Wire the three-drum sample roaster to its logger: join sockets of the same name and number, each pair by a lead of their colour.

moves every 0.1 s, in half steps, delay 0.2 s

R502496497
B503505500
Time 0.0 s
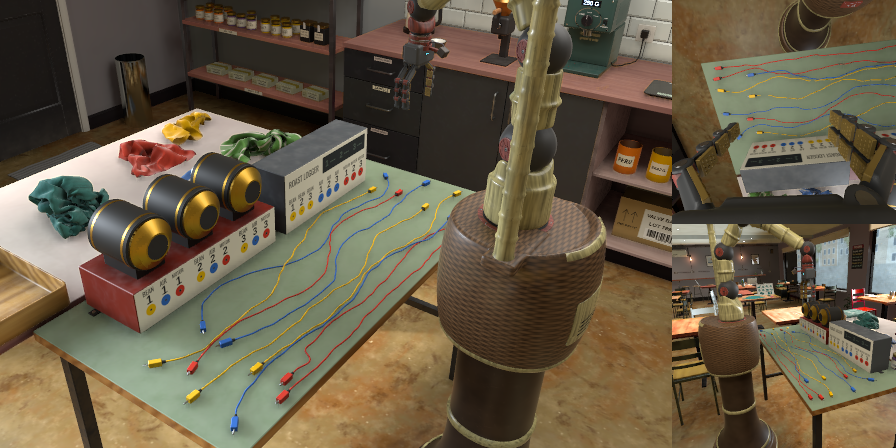C531 R557671716500600501438500422132e595552632

B509515500
R496498495 B516525500
B518528500
B514522500
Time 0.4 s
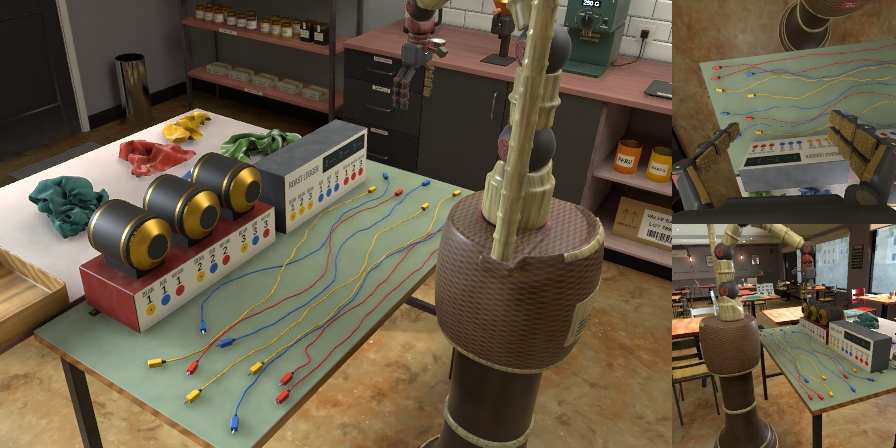C531 R551670714499600500438500422132e589552630

hold
hold
hold
hold
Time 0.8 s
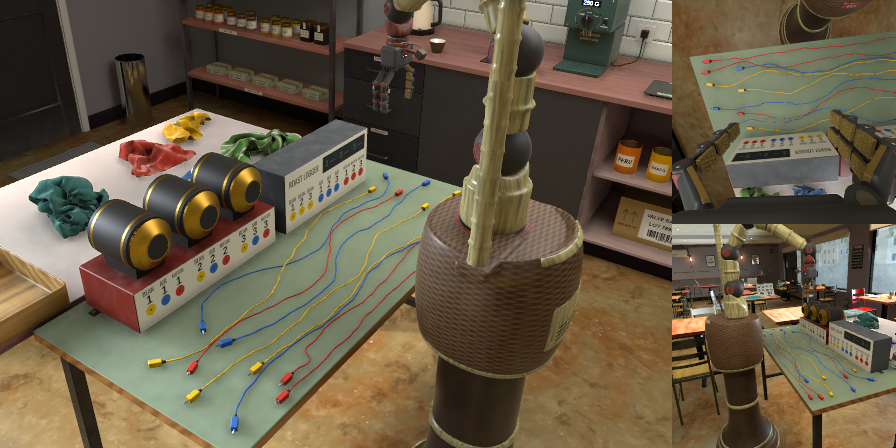C531 R543671711501600501438501422132e583552627

hold
hold
hold
hold
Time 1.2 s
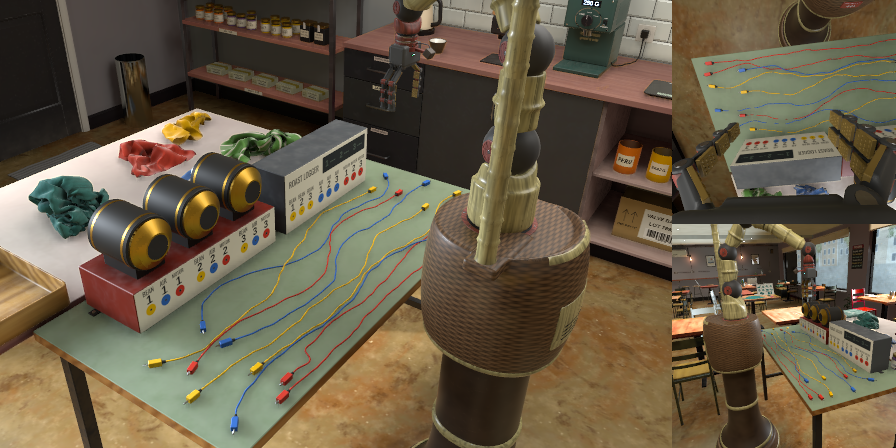C531 R546671712500600500438500422132e583552628

hold
hold
hold
R501502498
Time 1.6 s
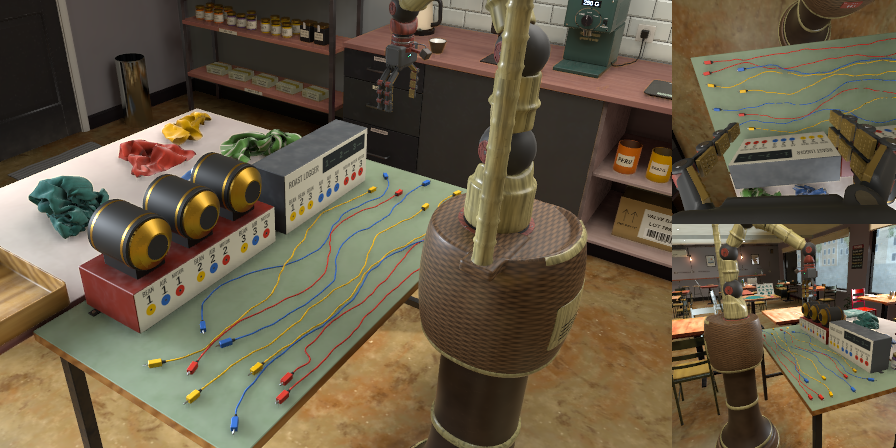C531 R546670712500600500438500422132e583552627

R498514499e494520508
R498528496e495534507
R501542496e495544507
R502548497e494546508
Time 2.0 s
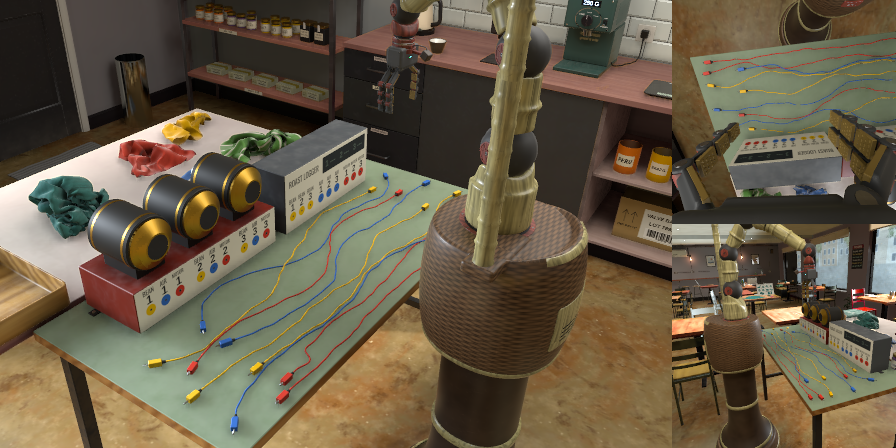C531 R545674712500600500438500422132e583555628

R502548497e494548508
R502542497e495546507
R501536498e497544505
R501538498e497544505
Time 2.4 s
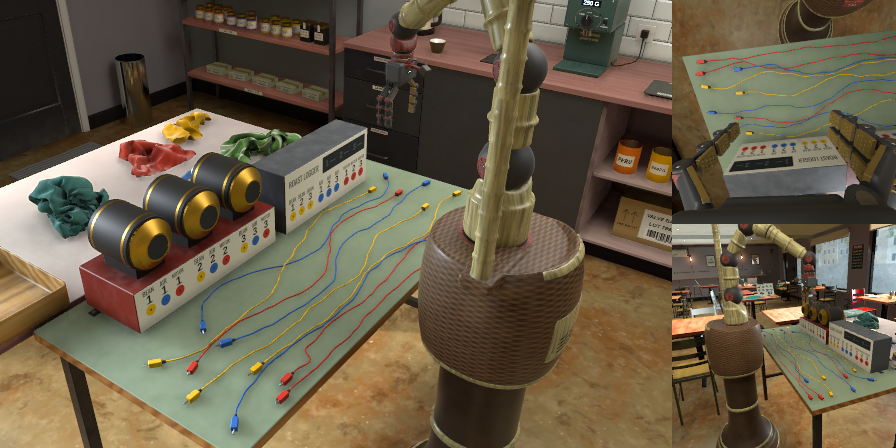C531 R545685712500600500438500422132e583565628

R499540497e495546507
R501540496e497546505
R502538497e497544505
R502536497e497542505
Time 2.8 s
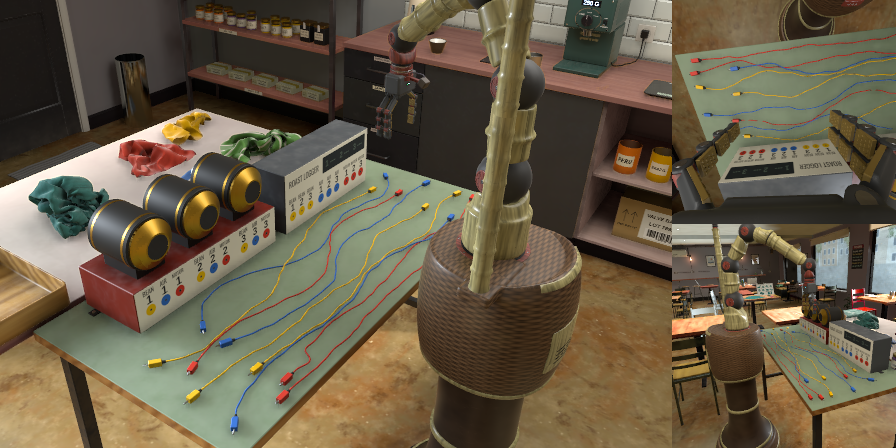C531 R545695712500600500438500422132e583574628

R501534498e497542505
R501536498e497544505
R501538498e497544505
R501534496e498542503
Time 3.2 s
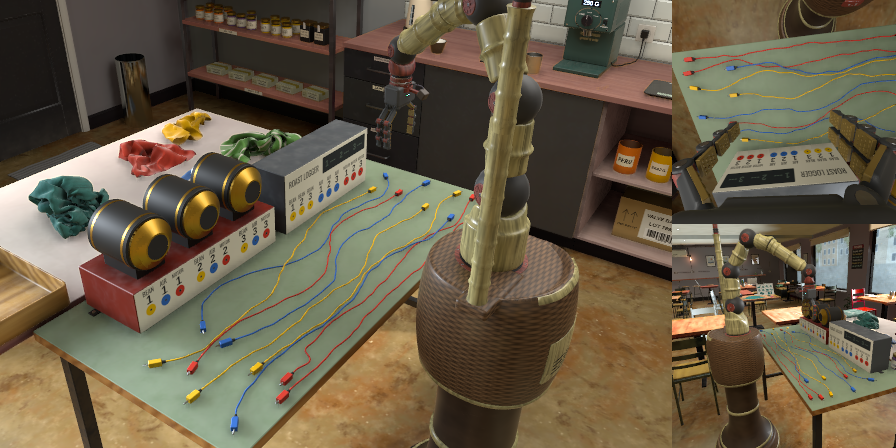C531 R545703712500600500438500422132e583582628

R501524496e498540499
R501510498
R501500498
hold
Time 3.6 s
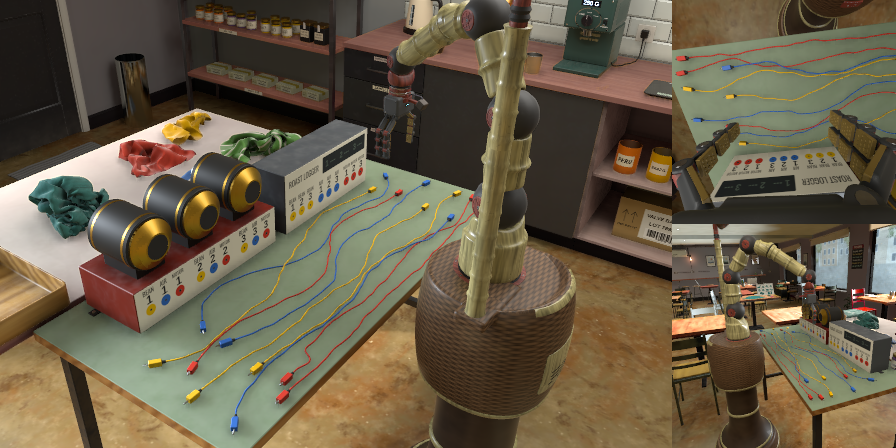C531 R545708712500600500438500422132e583589627

hold
hold
R502506511502504501460
R502516528502510501460
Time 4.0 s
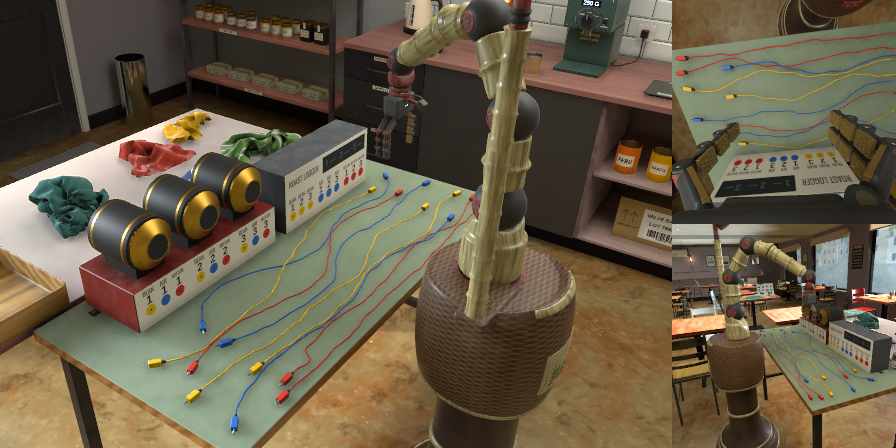C531 R545708712500600500438500422132e583589628

R502532554502516501460
R502544579502520504500
R502552593504522505460
R503554599507522505460
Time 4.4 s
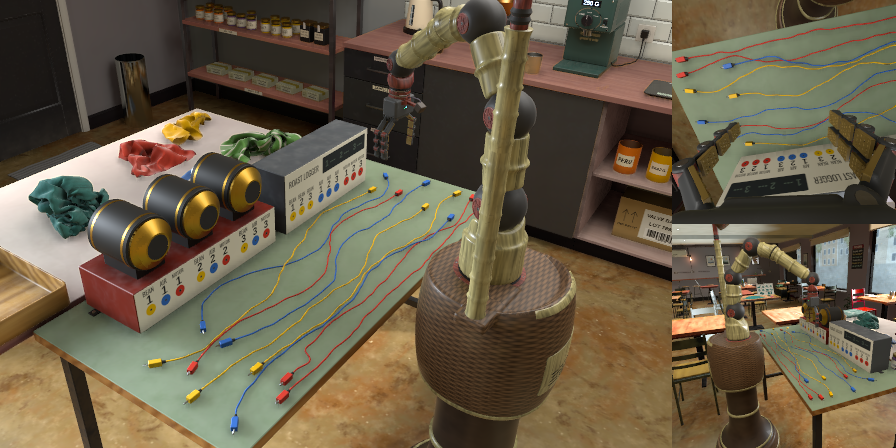C531 R545715725498600501428499430121e580593638

R504554597508522503460
R502554596508522503460
R502554596506522502460
R502554596507522505460
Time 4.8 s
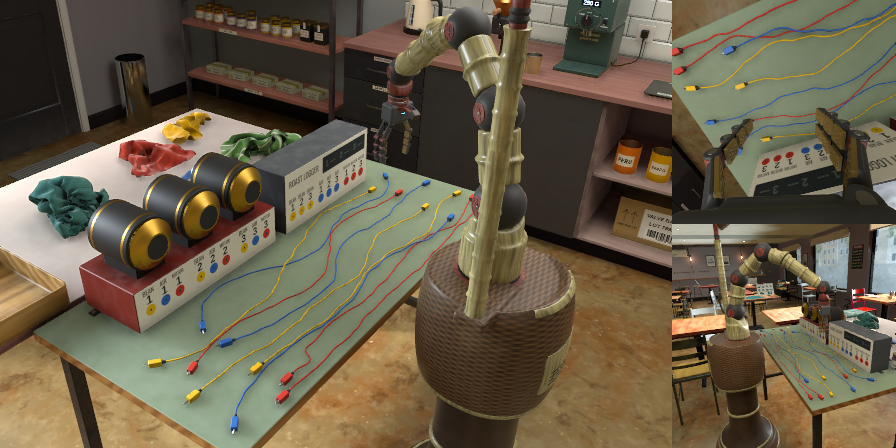C531 R546726743497600504419500441090e577604655

R501556598508522503460
R502554596508522503460
R501554595508522503461
R501552598508522503500
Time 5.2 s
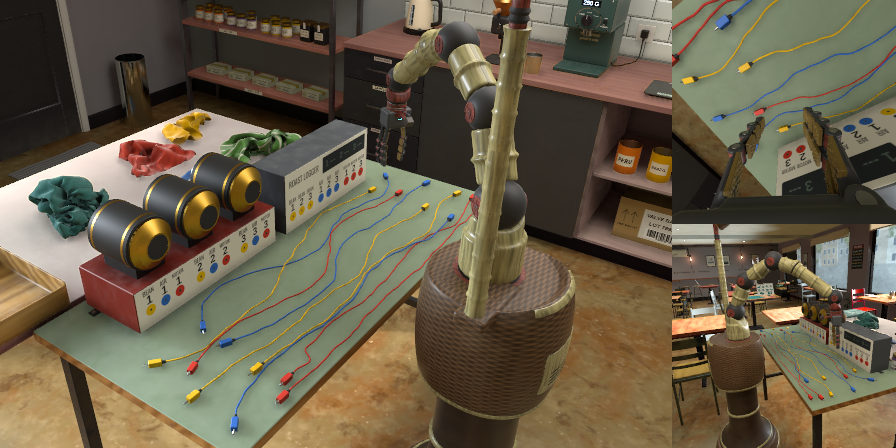C531 R546739767496600508410500456049e575617671

R502554596506522502500
R501554598509522501500
R501556598509524501500
R502556596509524501500
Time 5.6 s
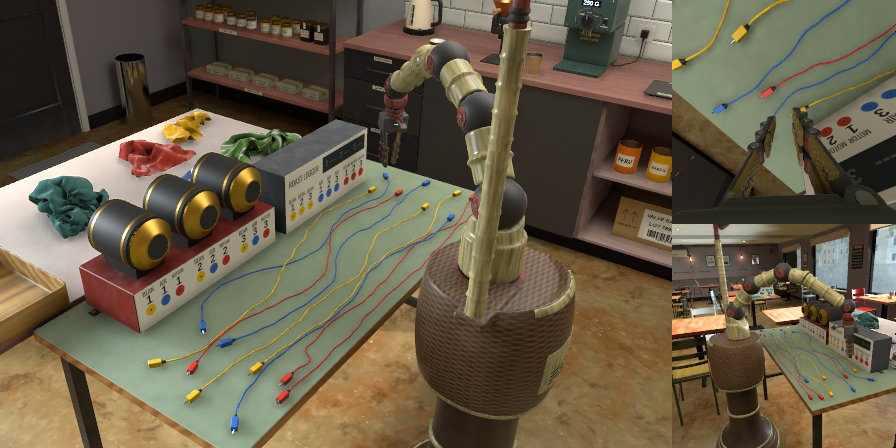C531 R547751788497599512404500471023e573635686

R502562586508522503500
R502564574509522501500
R504556551507520500500
R501542530507514500500
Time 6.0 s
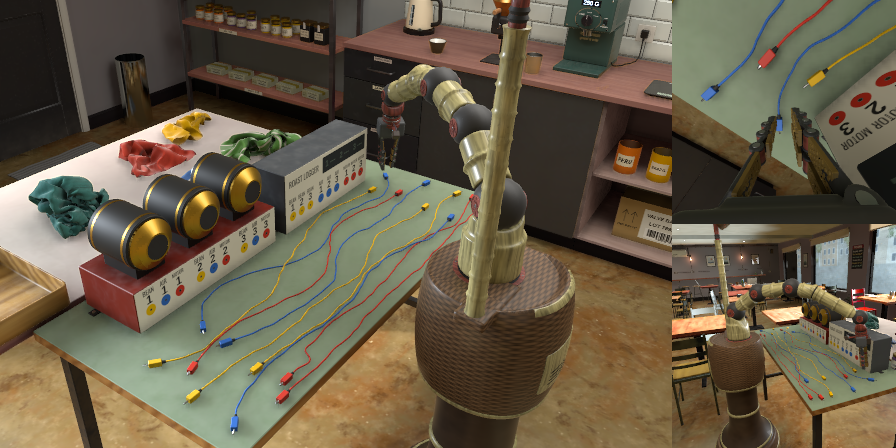C531 R547765806498599516401500487023e572657698

R499524512506508502500
R500510500504504501500
hold
R501498496
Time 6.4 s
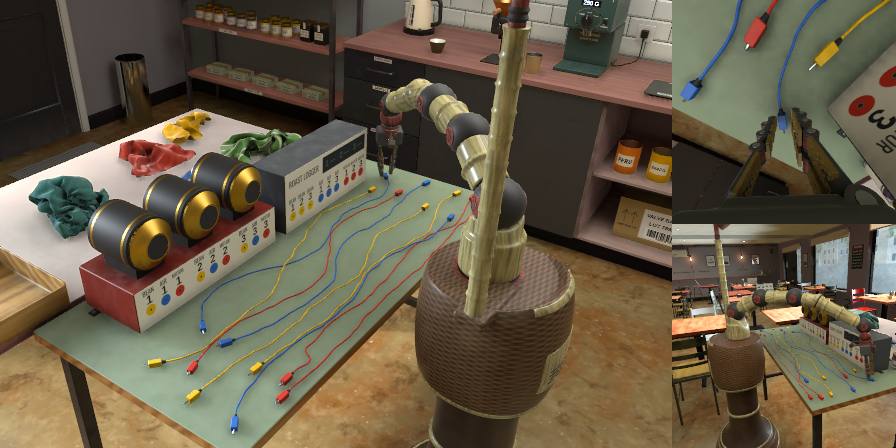C531 R548770809499598518400500493023e571665700

hold
hold
hold
hold
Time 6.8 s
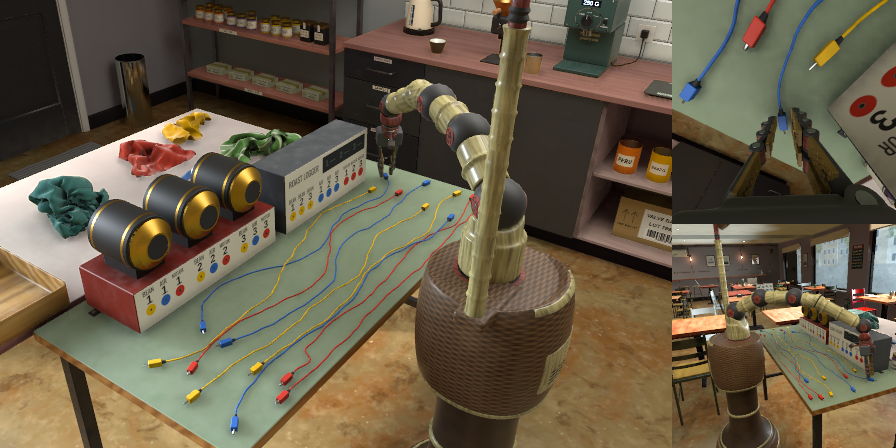C531 R547771809499598518400500493023e571665700

R502494494
R501490491
hold
hold
hold
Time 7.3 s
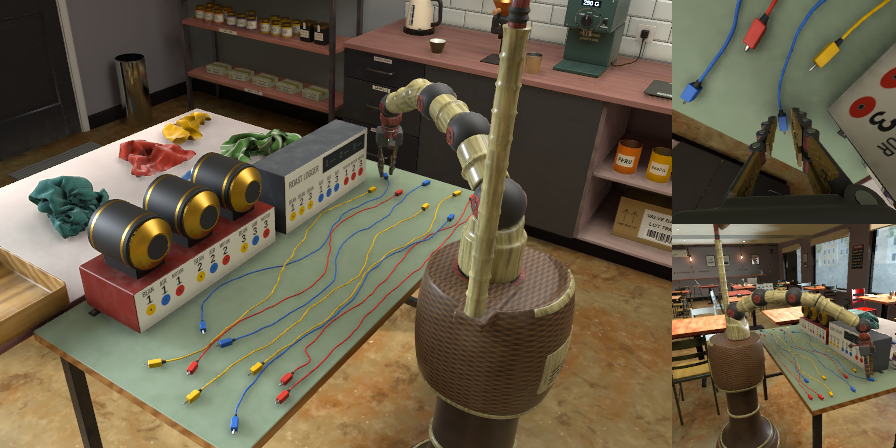C531 R548770808499598518400500493023e571664700

hold
hold
R502496497500498500500
R502500497500496500500
R504504498500496500500
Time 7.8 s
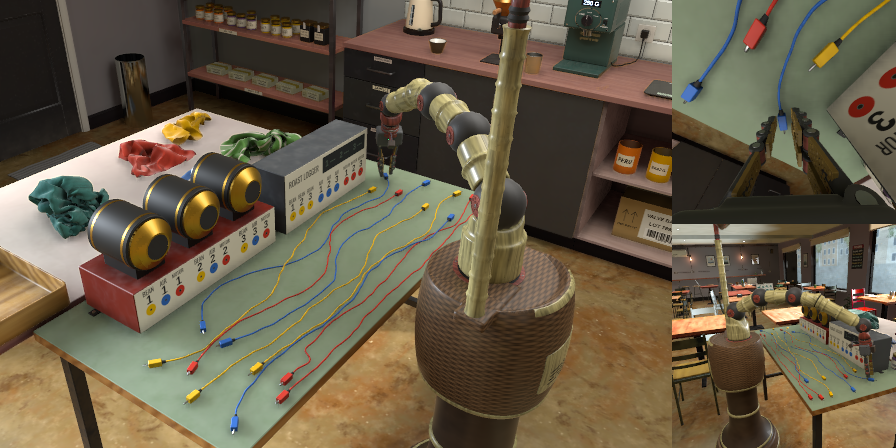C531 R548770808499598518400500492023e571664700

R504506498500496500500
R502506497500494500500
R502506497500494500500
R503508495500494500500
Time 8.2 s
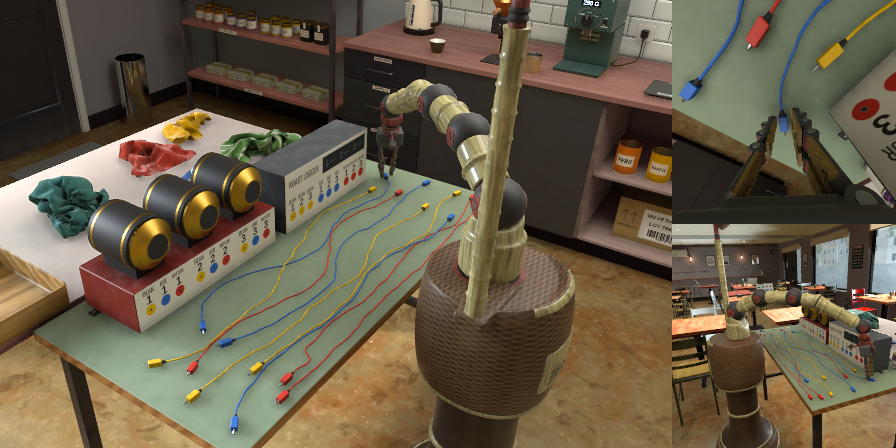C531 R548772809498598518401500489023e572666700

R503506495
R501504496502498501500
R501500496502498501500
R501500496
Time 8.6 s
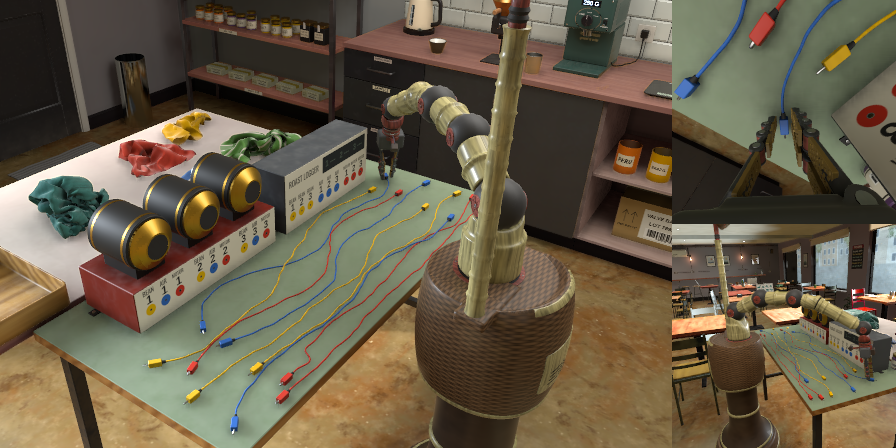C531 R548774809498598518401500486023e572667701

R501500496
R501500496
R501500496
R501500496
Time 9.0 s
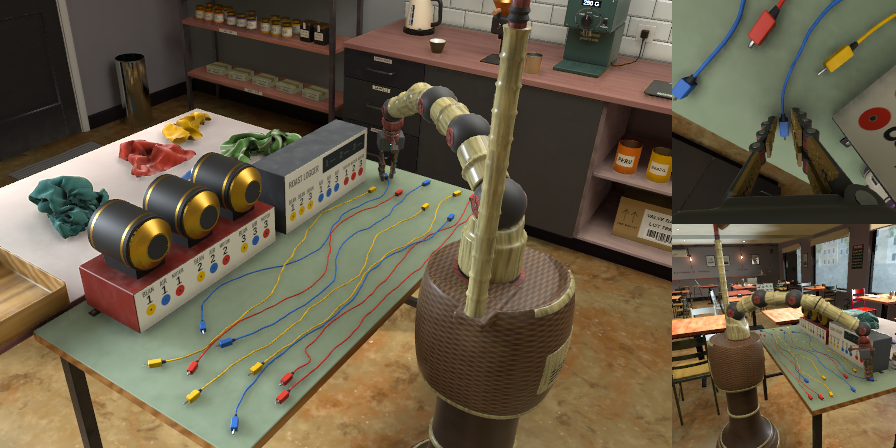C531 R548775809497598518401500485023e572667701

R501500496
R501500496
R502502497
R501496496
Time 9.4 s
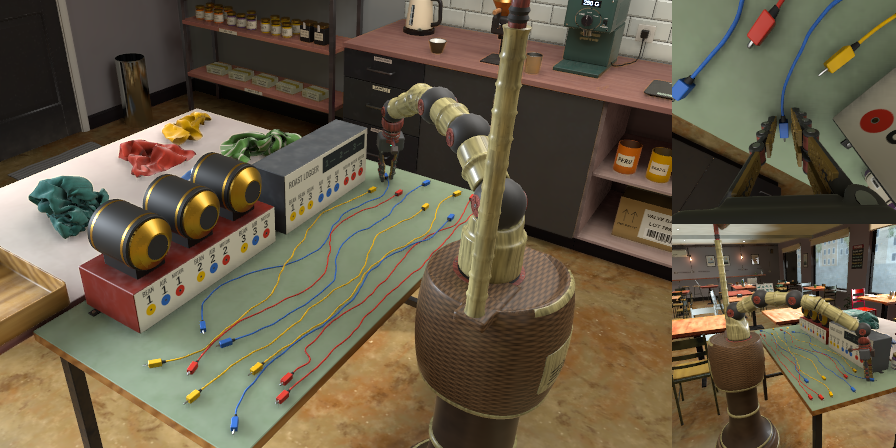C531 R548776809497598518401500485023e572668701

hold
hold
hold
hold
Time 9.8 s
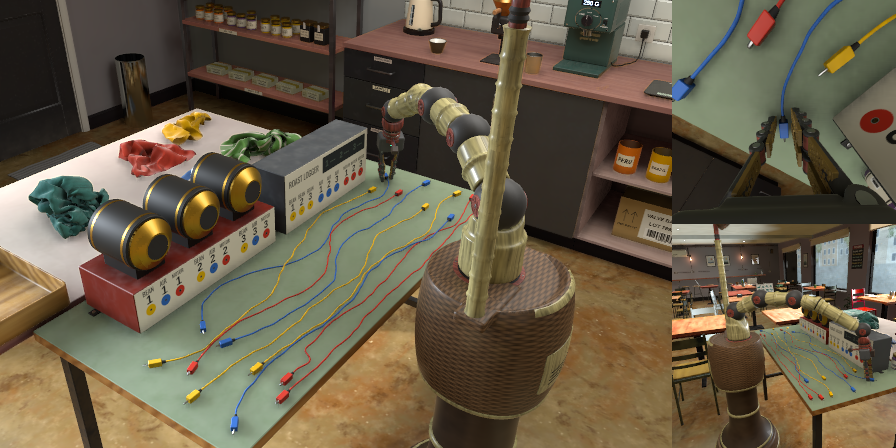C531 R548776808497598518401500485023e572668701

hold
R499496497500500500476
hold
hold
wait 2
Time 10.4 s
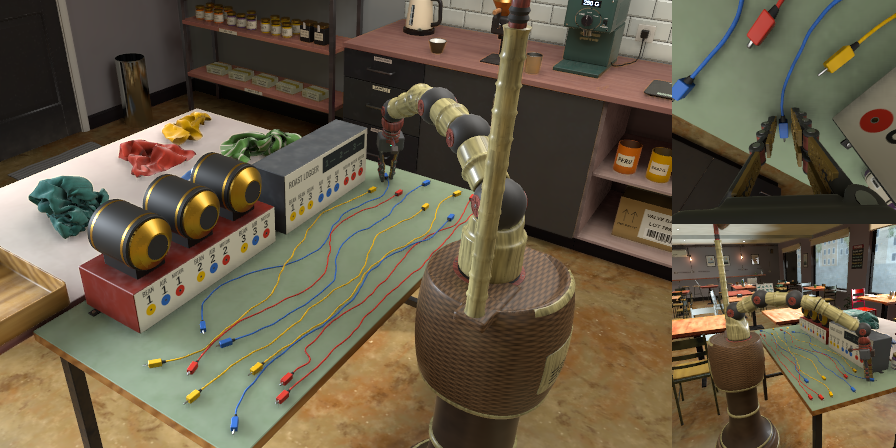C531 R548776809497598518401500485023e572668701

hold
hold
hold
hold
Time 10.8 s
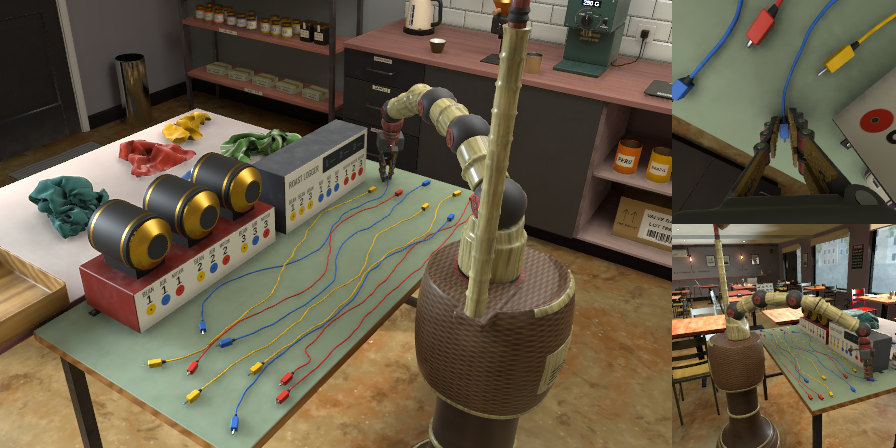C531 R548776809497598518401500485014e572668701

hold
hold
hold
R502478497
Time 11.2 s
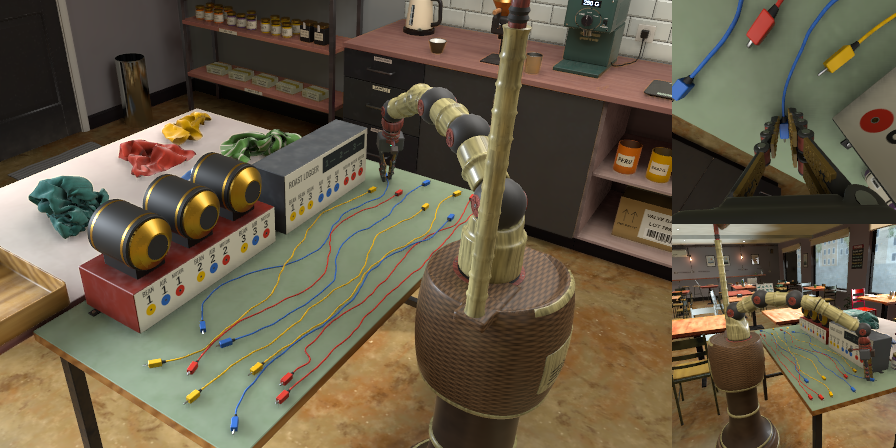C531 R548776809497598518401500485013e572668701

R502462494500498500500
R494442484500492500500
R482440466500486500500
R466450443503478499500
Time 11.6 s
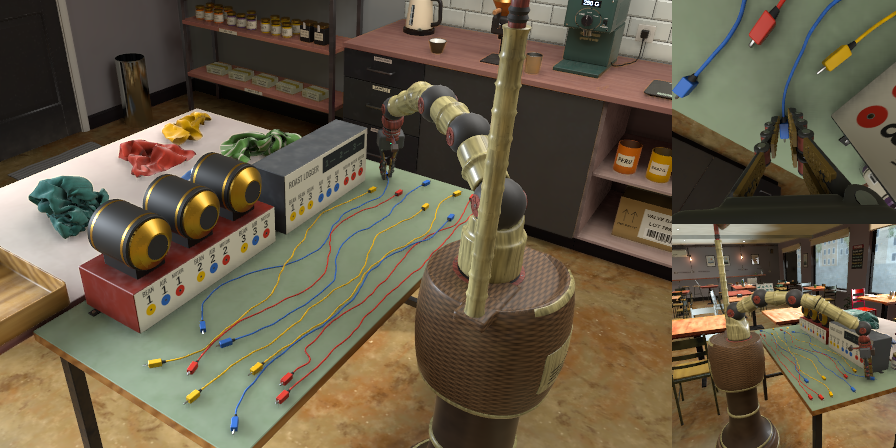C531 R548771808497598518401500484013e572663699

R454470418503474499500
R446482405502474501500
R443484403502474501500
R446488402501472503500
